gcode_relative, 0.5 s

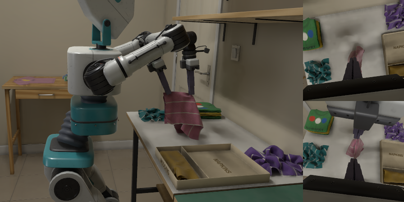R 393 64 219, 43 -1 -90, -1 -100 1, 2. L 512 63 216, 14 0 -99, -1 -100 0, 1. Base. Camera -30 -1318 513, 23 94 -23, 97 -23 5

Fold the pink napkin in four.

T1 G91 G1 X0.2 Y68.9 Z-4.0 A0.5 B0.3 C-0.2 S0.0
T2 G91 G1 X0.7 Y68.0 Z-3.5 A0.3 B0.3 C0.0 S0.0
